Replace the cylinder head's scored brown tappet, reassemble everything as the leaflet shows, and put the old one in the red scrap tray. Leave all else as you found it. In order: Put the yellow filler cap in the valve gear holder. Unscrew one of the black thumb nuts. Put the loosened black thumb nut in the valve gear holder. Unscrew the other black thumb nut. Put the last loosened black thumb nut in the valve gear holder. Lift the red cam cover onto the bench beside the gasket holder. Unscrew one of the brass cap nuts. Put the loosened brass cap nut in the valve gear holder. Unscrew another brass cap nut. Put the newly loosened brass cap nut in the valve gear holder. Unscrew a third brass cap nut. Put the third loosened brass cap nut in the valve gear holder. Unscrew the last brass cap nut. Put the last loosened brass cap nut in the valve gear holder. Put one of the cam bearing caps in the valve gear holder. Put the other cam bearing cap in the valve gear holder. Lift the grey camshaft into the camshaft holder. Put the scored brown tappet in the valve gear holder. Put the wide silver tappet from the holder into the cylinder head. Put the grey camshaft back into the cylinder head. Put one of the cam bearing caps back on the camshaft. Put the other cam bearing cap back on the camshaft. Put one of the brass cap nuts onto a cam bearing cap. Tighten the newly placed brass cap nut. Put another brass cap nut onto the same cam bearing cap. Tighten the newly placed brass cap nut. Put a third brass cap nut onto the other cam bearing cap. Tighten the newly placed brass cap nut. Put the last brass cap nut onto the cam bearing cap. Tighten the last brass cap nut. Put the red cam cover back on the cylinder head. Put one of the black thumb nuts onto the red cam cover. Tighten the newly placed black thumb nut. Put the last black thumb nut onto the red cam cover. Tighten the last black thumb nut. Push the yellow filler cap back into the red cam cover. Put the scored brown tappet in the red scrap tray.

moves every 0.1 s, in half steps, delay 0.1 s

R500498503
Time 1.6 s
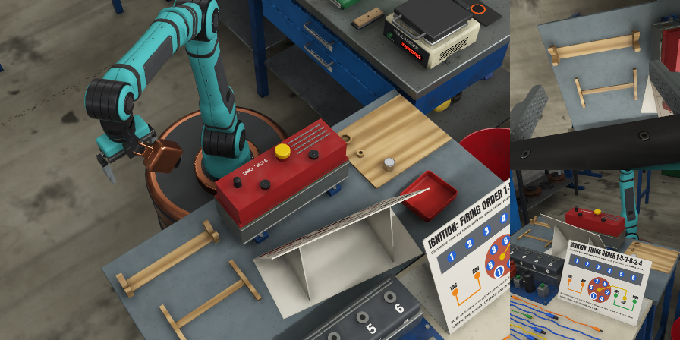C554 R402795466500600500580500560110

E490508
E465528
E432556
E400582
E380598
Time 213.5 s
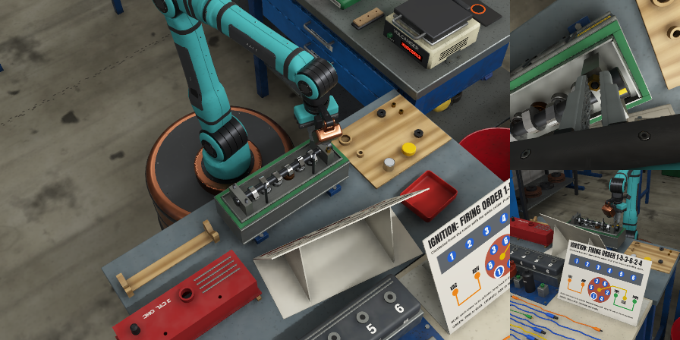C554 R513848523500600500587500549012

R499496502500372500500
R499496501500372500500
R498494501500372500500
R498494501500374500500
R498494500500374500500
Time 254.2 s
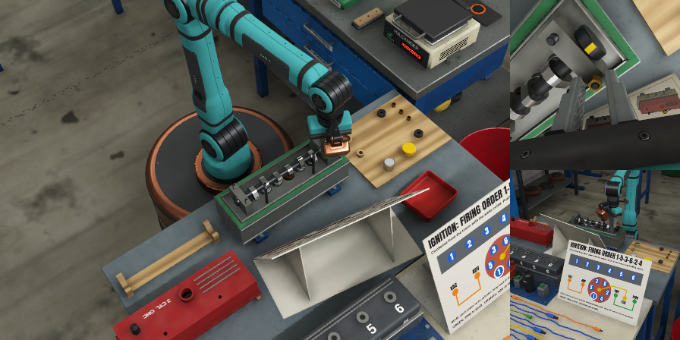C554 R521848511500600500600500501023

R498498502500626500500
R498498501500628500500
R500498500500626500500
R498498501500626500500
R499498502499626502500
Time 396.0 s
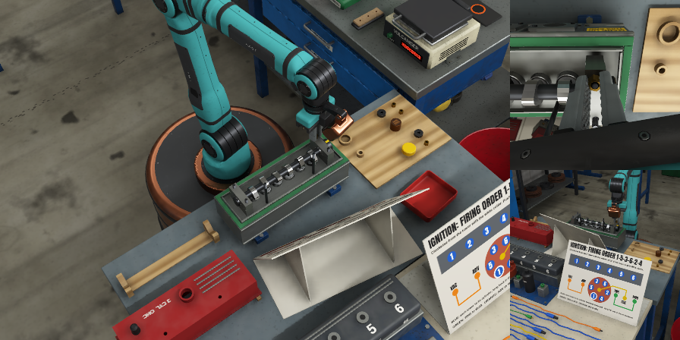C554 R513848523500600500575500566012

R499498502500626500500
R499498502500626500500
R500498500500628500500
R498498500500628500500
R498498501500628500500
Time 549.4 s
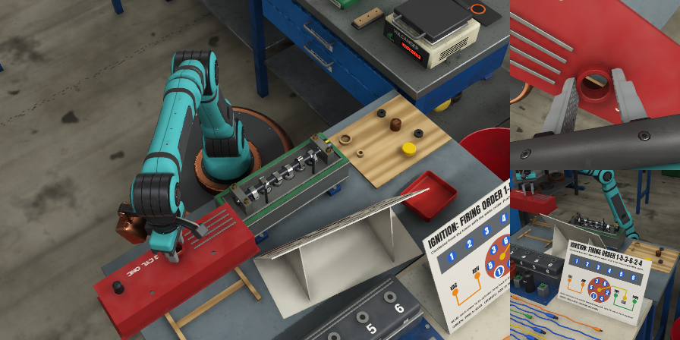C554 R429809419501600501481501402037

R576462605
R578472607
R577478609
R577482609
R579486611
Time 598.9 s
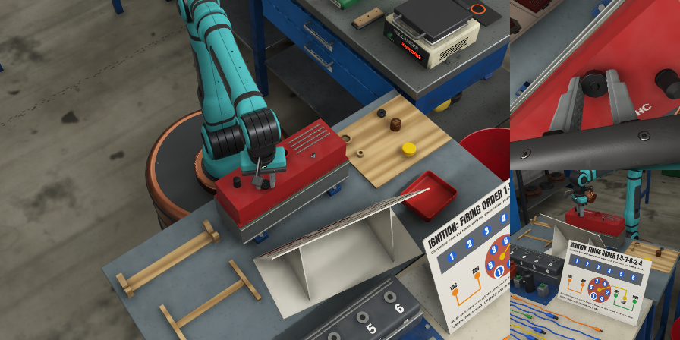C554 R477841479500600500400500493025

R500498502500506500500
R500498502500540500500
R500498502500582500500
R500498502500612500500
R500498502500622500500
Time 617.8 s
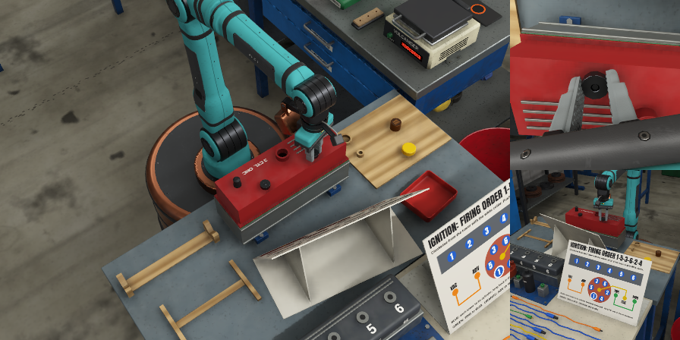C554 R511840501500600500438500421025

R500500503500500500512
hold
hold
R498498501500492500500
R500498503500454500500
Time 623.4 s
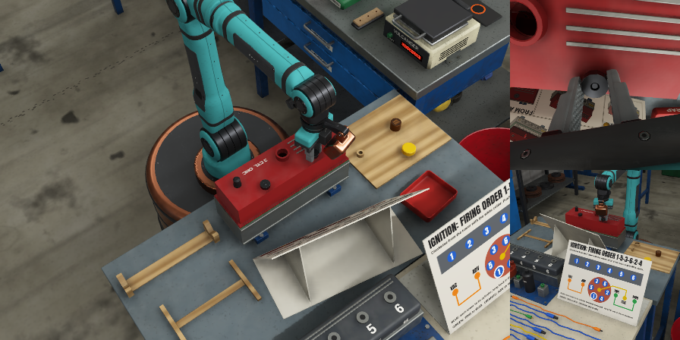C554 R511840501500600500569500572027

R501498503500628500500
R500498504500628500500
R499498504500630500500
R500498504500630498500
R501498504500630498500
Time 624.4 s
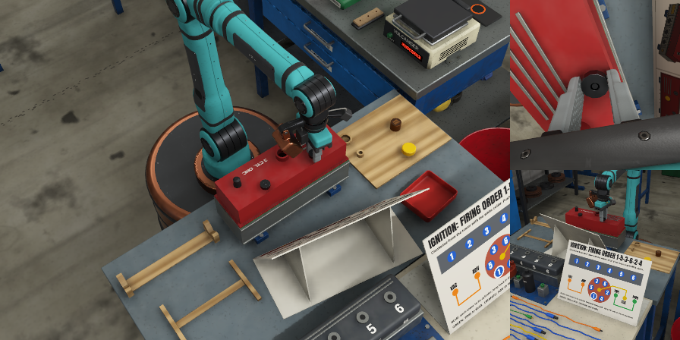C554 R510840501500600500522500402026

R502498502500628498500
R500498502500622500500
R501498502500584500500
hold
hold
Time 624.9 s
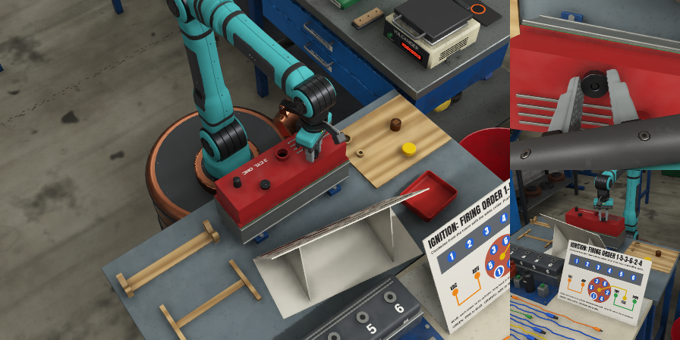C554 R510840502500600500442500419026

hold
hold
R501498502500500500515
R501498502500500500510
hold
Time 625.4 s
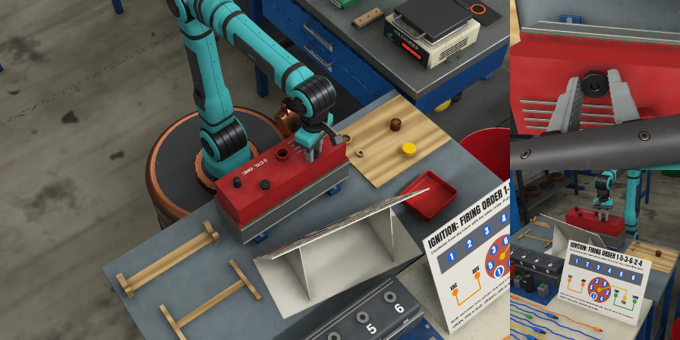C554 R511840502500600500438500421039

hold
R498498504499474498500
R500498503499432498500
R498498501500394500500
R498498501500376500500
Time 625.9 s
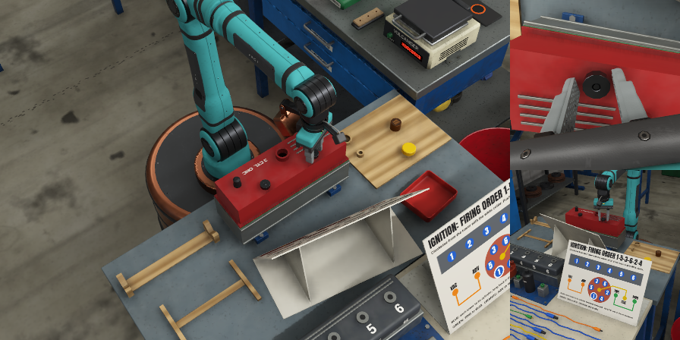C554 R511840502500600500452500412036

R498498501500370500500
R498498502498370500500
R498498502498370500500
R499498502500370500500
R499498502500370500500
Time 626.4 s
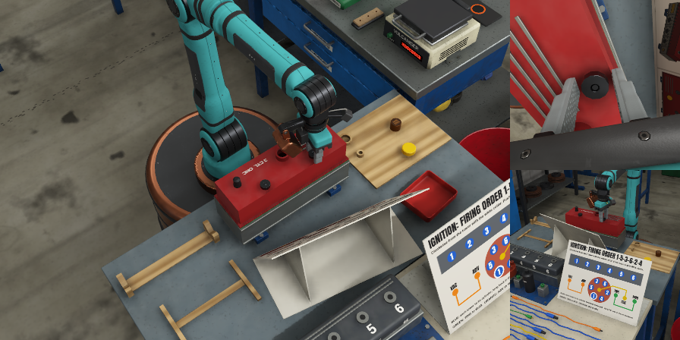C554 R511840502500600500548500412036

R499498502500370500500
R500498503499370498500
R499498503499372498500
R499498502498372500500
R498498502498370500500
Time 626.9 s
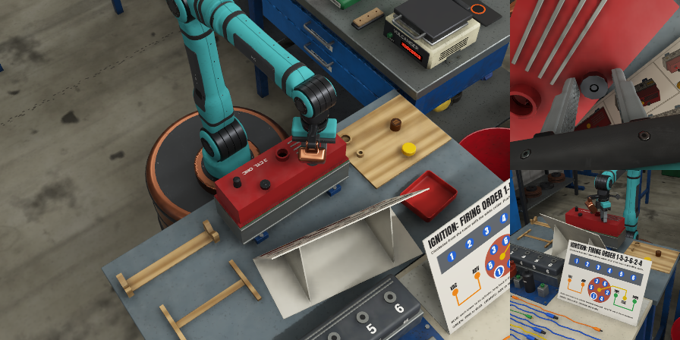C554 R511840502500600500600500496036

R498498502500370500500
R497498501500370500500
R499498502500370500500
R499498501500370500500
R498498501500372500500
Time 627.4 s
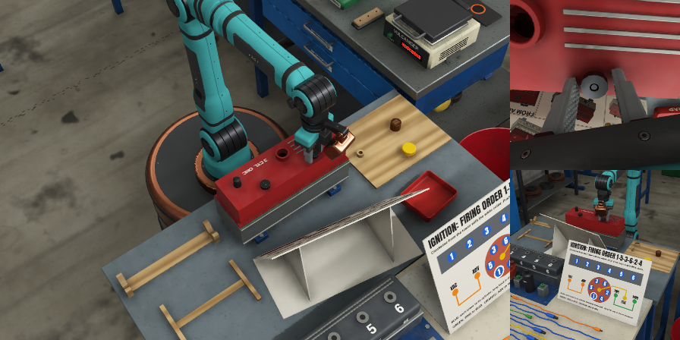C554 R511840502500600500546500589036

R498498501500372500500
R500498502500370500500
R500498502500370500500
R500498502500370500500
R497498501500370500500
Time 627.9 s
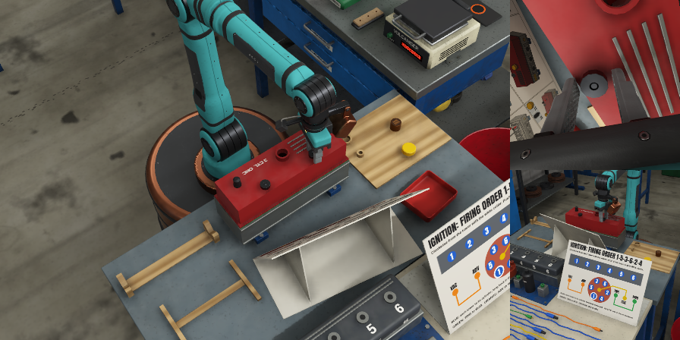C554 R511840502500600499456501590036

R499498502500370500500
R498498501501372502500
R498498501501372502500
R498498501500370500500
R500498502500394500500
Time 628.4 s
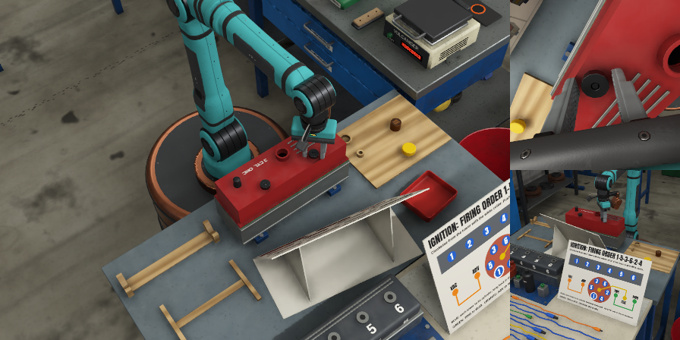C554 R511840502500600500400500499036

R500498502500438500500
hold
hold
R499496502500500500463
hold
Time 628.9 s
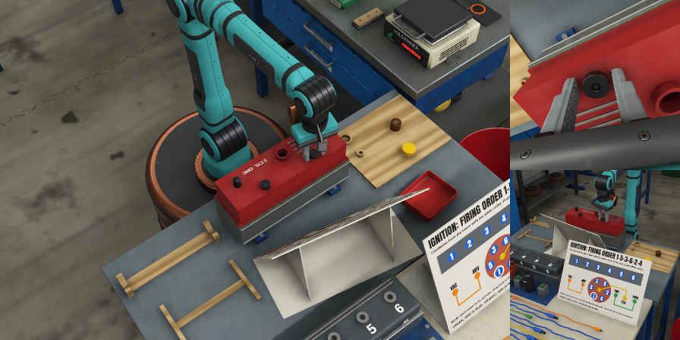C554 R511840502500600500407500462036

hold
hold
R499498502498526499500
R501498503498570499500
R501498503500608500500
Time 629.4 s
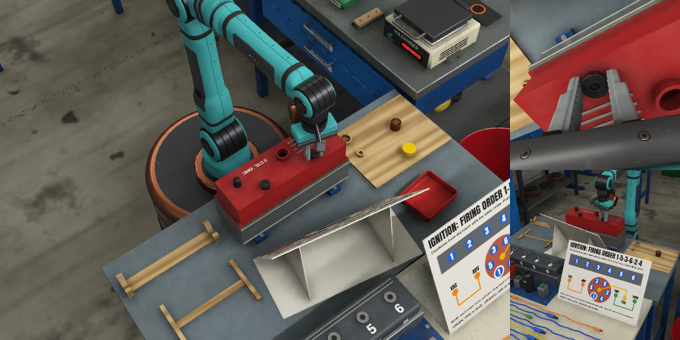C554 R511840502500600500404500471026

R500498502500624500500
R500498502500628500500
R500498502500630500500
R501498502500630500500
R499498503500630500500
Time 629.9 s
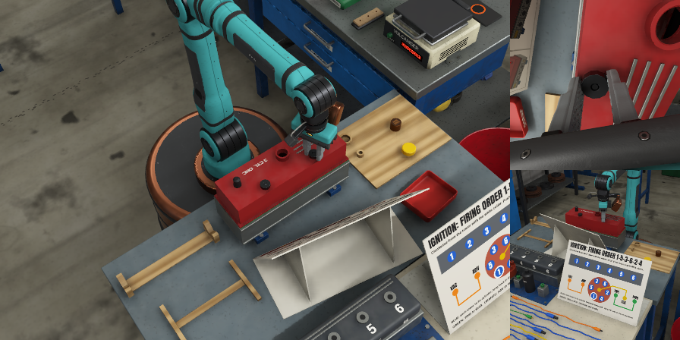C554 R511840501500600500422500563026

R500498503500630500500
R501498503501630498500
R501498503501630498500
R500498502500630500500
R500498502500630500500
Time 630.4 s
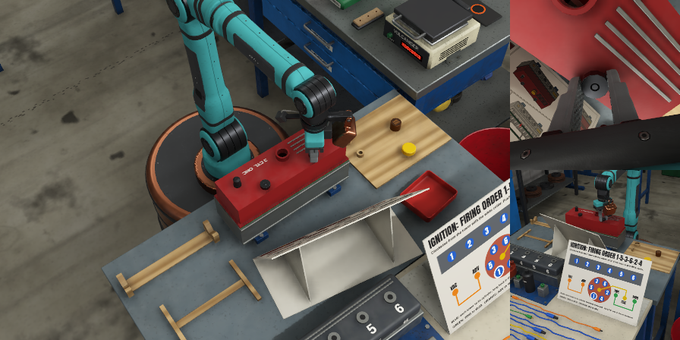C554 R511840501500600500514500599026

R500498502500630498500
R501498502499630498500
R500498503500630500500
R500498503500630500500
R501498503500628500500
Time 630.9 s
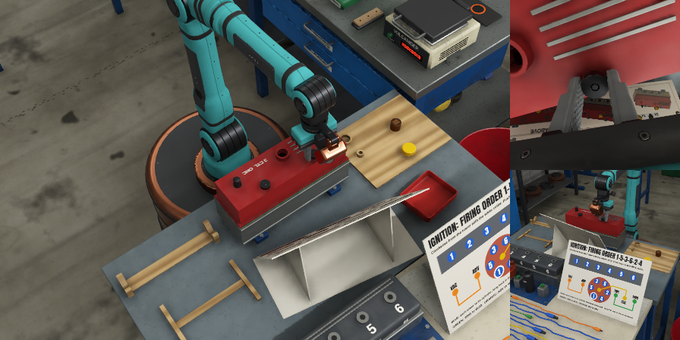C554 R511840501500600500592500539026

R501498502500628500500
R500498502500630500500
R500498502500630500500
R501498502500630500500
R499498503500630500500
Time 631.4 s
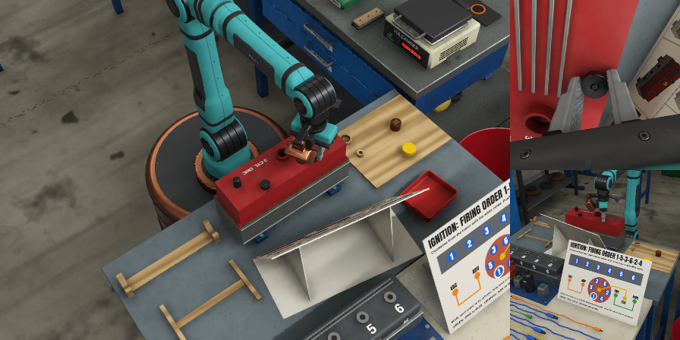C554 R511840501500600500581500441026

R500498503500630500500
R500498503500630500500
R501498503500630500500
R502498502500630500500
R500498502500628500500
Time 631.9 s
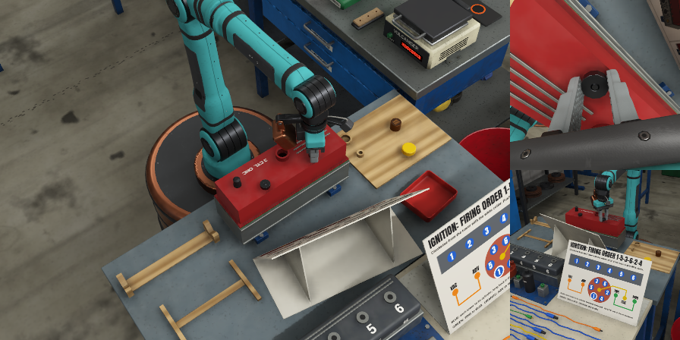C554 R511840501500600500491500400026

R500498502500604500500
R501498502500562500500
hold
hold
hold
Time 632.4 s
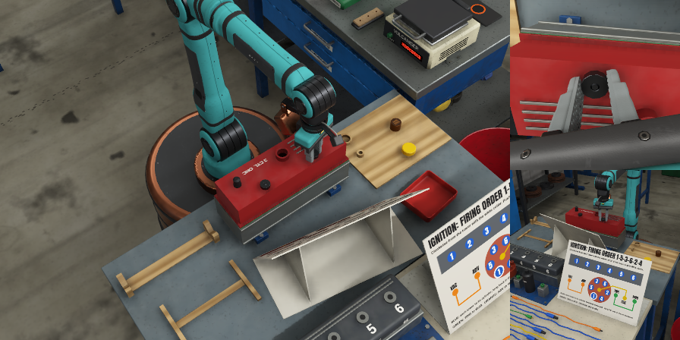C554 R511840501500600500438500422026

R500498503500498500515
R500498503500498500511
hold
hold
R498498501500492500500
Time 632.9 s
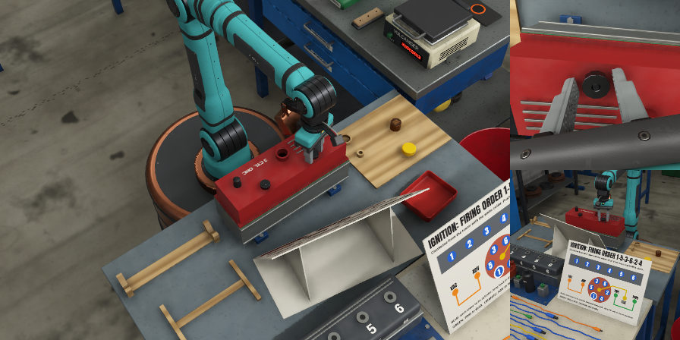C554 R511840502500600500438500421037

R498498501500454500500
R500498503500412500500
R499498503500382500500
R499498503500372500500
R498498500498370500500
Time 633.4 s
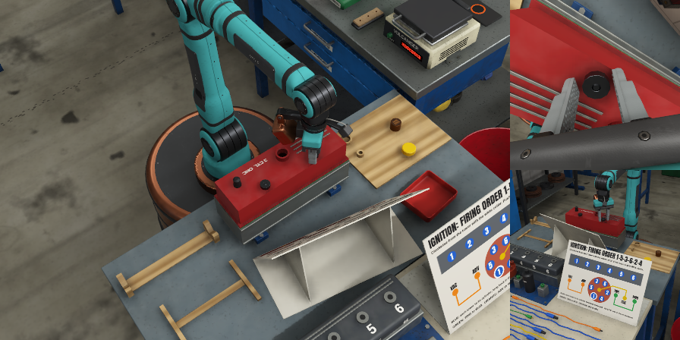C554 R511841502500600500489500401037

R498498500498370500500
R500496502500370500500
R499498502500370500500
R499498502500370500500
R499498501499372499500
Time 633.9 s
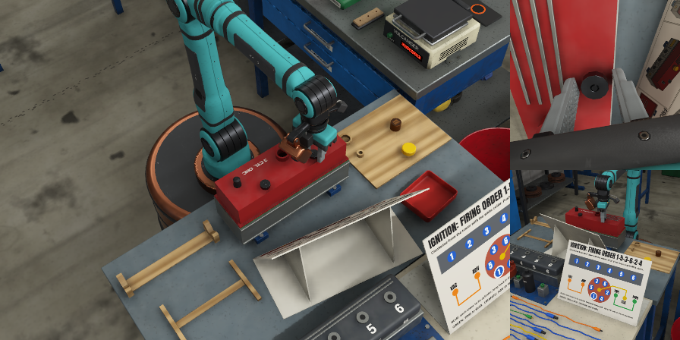C554 R511840502500600500580500439037

R499498503499372498500
R499498503500372500500
R498498502500370500500
R498498502500370500500
R498498501500370500500
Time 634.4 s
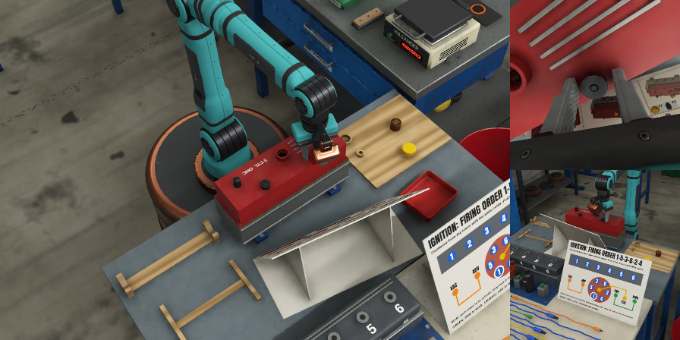C554 R511840502500600500593500536037

R499498502500370500500
R499498502500370500500
R498498501500370500500
R498498501500372500500
R498498501500372500500
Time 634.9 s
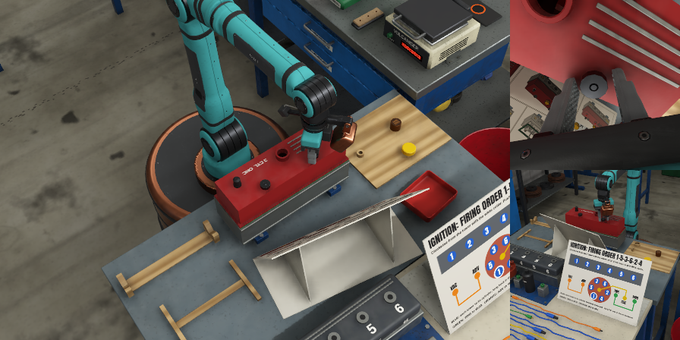C554 R511840502500600500516500599037

R500498502500370500500
R500498502500370500500
R499498502500370500500
R499498502502370501500
R499498501501370501500
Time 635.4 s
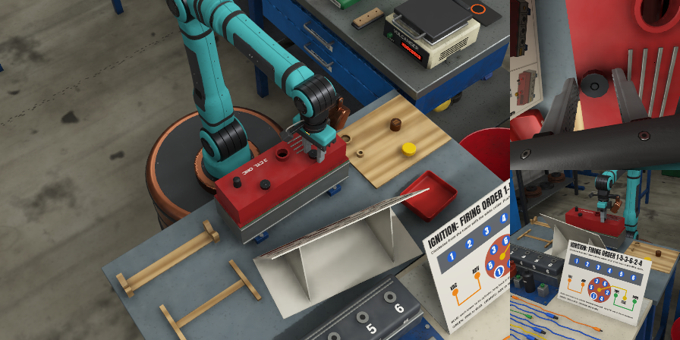C554 R511841502500600499424501565037

R498498501500370500500
R498498501500372500500
R498496502500378500500
R500498502500416500500
R500498502
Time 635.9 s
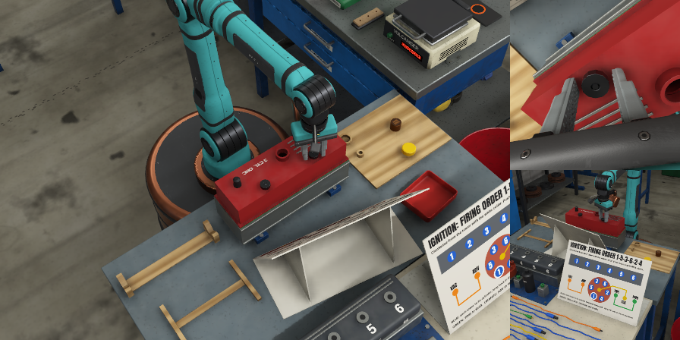C554 R511840502500600500404500472037

R499498502500490500500
R497498501499500502463
hold
R499498502500500500500
hold
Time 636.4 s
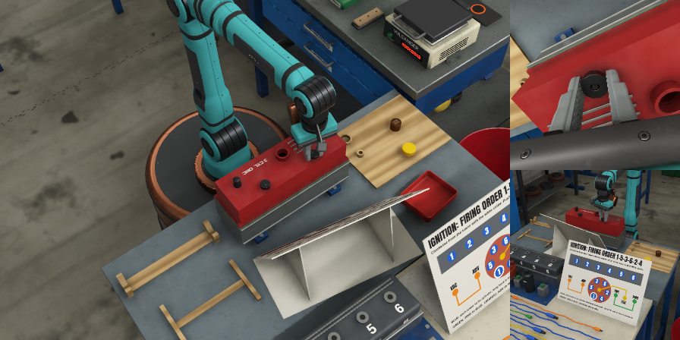C554 R511840502500600500407500463025

R501498503500508500500
R501498503500546500500
R501498503500590500500
R501498502501618498500
R500498502500628498500
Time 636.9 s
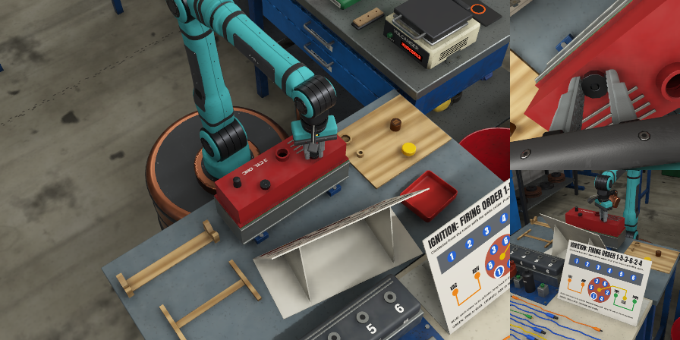C554 R511840502500600500400500506025

R500498502500630498500
R501498502499632498500
R501498502499630498500
R500498503499630498500
R500498503498630499500
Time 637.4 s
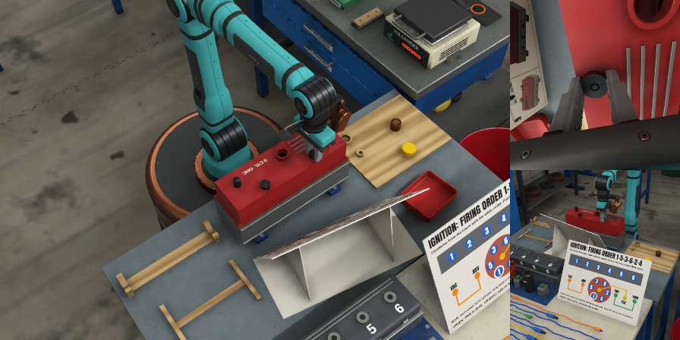C554 R511841502500600500445500584025

R501498503500630500500
R499498502500630500500
R500498502500628500500
R500498502500630500500
R499498503500630500500
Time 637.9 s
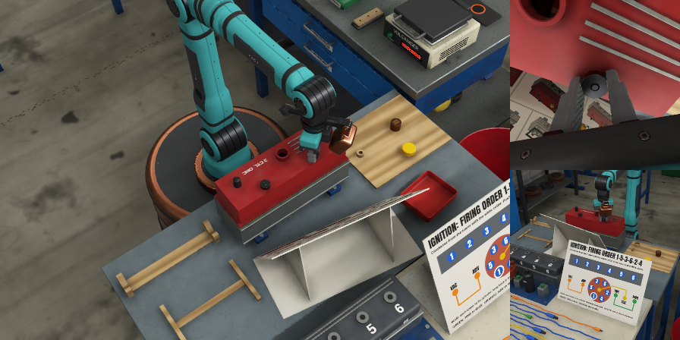C554 R511841501500600500543500590025

R499498503500630500500
R500498503500630500500
R501498503500630500500
R500498504500628500500
R499498504500628500500
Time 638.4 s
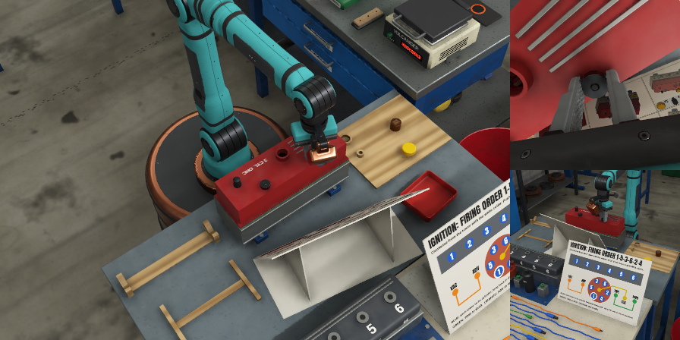C554 R511841501500600500600500509025

R500498504500630500500
R501498504500630500500
R502498504500630500500
R501498504500630500500
R500498503500630500500
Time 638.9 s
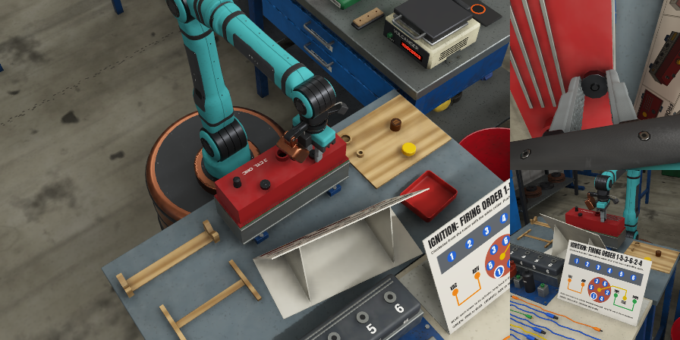C554 R510841501500600500551500414025

R501498503500630500500
R501498503500630500500
R502498502500630500500
R500498502500622500500
R501498502500584500500
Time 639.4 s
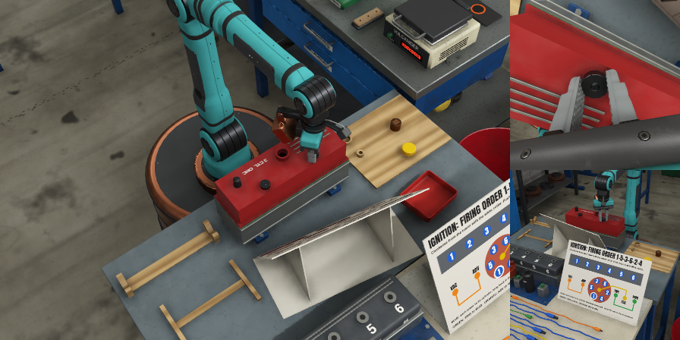C554 R510841502500600500461500408025

hold
hold
hold
hold
R501498502500500500515
R501498502500500500512
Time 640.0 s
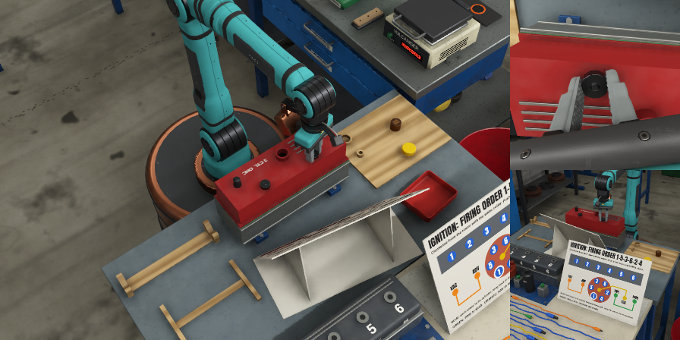C554 R510841502500600500438500421025

hold
hold
R498498504499474498500
R498498504500430500500
R498498501500394500500
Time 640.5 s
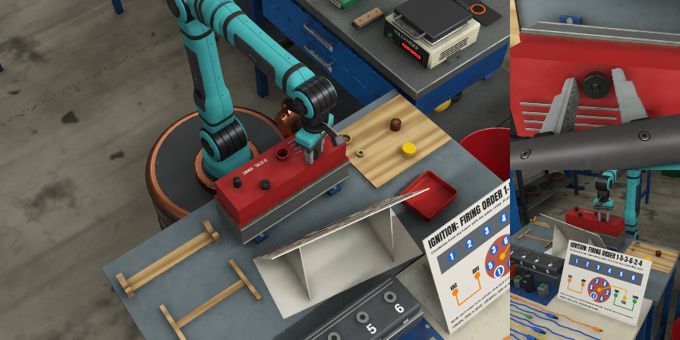C554 R511841502500600500441500419037

R498498501500376500500
R498498501500372500500
R498496502500370500500
R500498502500370500500
R499498502500370500500
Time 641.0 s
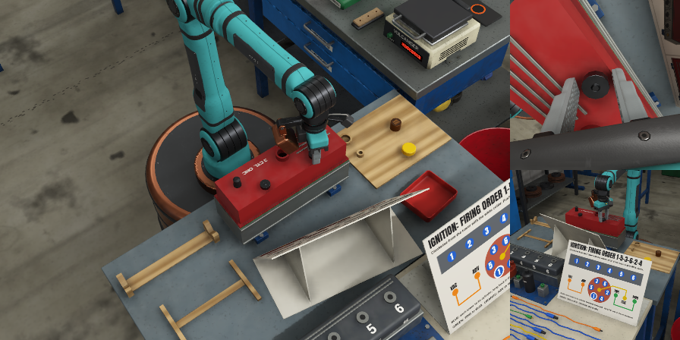C554 R511841502500600500529500404037

R499498502498370499500
R499498502498370499500
R498498501499370498500
R499498503500370500500
R499498502500370500500
